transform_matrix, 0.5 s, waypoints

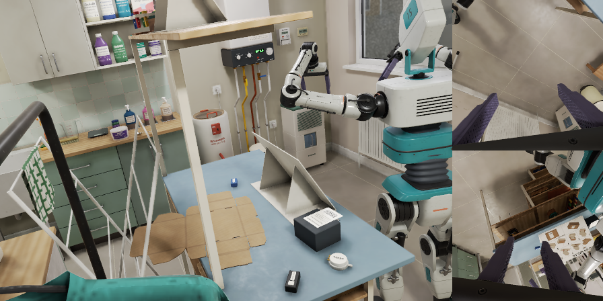R 514 -65 342, -32 66 -67, -89 3 45, 50. L 422 330 340, 33 -19 -92, 50 87 0, 110. Base. Camera -1346 836 773, 93 1 -36, -5 -99 -15
right matrix: -0.321 -0.891 -0.322 0.514 -0.747 0.029 0.664 -0.065 -0.582 0.454 -0.675 0.342; gripper: 0.050
left matrix: -0.799 0.501 0.332 0.422 0.464 0.865 -0.189 0.330 -0.382 0.003 -0.924 0.340; gripper: 0.110
base: 0.000 0.000 0.000

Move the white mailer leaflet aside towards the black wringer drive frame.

right matrix: -0.315 -0.891 -0.328 0.514 -0.750 0.021 0.661 -0.064 -0.582 0.454 -0.675 0.342
left matrix: -0.799 0.502 0.331 0.421 0.464 0.865 -0.190 0.331 -0.382 0.002 -0.924 0.340
base: 0.026 0.002 0.171
